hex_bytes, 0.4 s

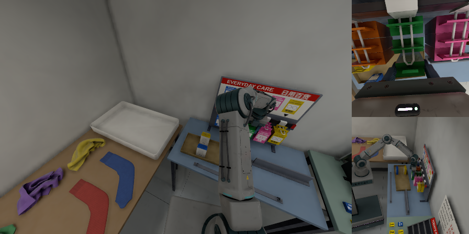R 471 600 531, 2 100 2, 90 -1 -43, 65. Base. Camera 817, 0 68 74, 100 0 0

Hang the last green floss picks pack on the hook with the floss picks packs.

8CA7FA81980080080071A800800800
